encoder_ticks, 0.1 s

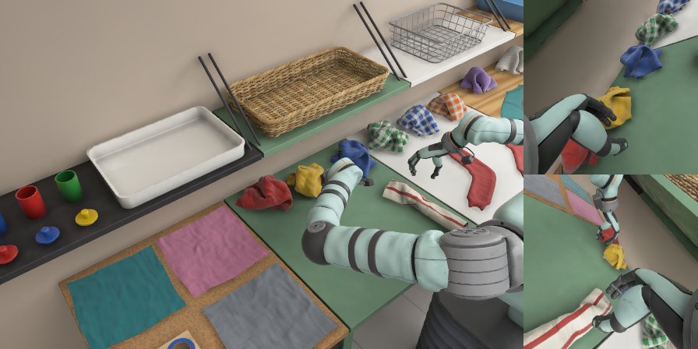R joints 34 59 -34 124 71 -78 49, 451 -188 137, 0 0 -100, 85 52 0, 41, tips 12 13 105, 18 66 105, 4 66 106. L joints 65 32 -66 81 50 -60 67, 604 38 82, 10 -4 -99, -93 36 -11, 32, tips 13 -17 104, 18 -62 105, 3 -62 105. Torso joints 238. Base. Camera -129 776 1028, 63 -43 -65, -58 -81 -4
2433,2720,1665,3460,2850,1158,2611,41,12,13,105,18,66,105,4,66,106,2793,2416,1300,2967,2615,1364,2813,32,13,-17,104,18,-62,105,3,-62,105,238,0,0,2048

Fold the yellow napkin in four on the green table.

2417,2737,1676,3486,2842,1145,2653,41,13,13,105,18,65,105,4,66,106,2813,2334,1300,2847,2561,1389,2837,33,13,-17,104,18,-62,105,3,-62,105,238,0,0,2048
